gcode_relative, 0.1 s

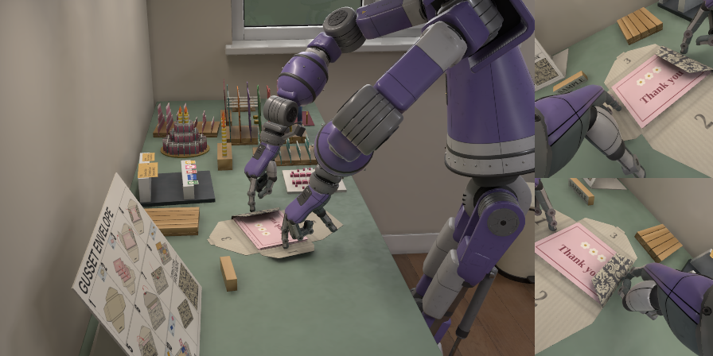R 458 -28 35, -25 -13 -96, 71 65 -27, 0, tips 33 78 94, 32 111 120, 5 40 64, -10 38 59. L 324 166 28, -19 -24 -95, -88 -39 27, 71, tips 15 12 123, 16 -104 124, 6 -44 74, -10 -40 66. Base. Camera 105 1532 730, 21 -90 -37, -97 -22 -1

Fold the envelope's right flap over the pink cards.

T1 G91 G1 X0.7 Y-0.9 Z-1.2
T1 M100 (index) 0.3 1.0 -0.5
T2 G91 G1 X0.0 Y0.0 Z0.0 A0.0 B0.0 C0.0 S71.0
T2 M100 (index) 0.4 1.6 0.9
